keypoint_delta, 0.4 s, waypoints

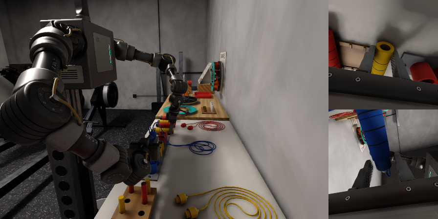R -65 317 703, 14 -2 99, -99 1 14, 46. L 33 448 1127, -17 98 3, -15 0 -99, 32. Base. Camera 474, -1 26 96, 100 2 0

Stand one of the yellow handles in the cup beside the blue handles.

R496492472501510499501510499 L495471497506500499507503486 B500500500
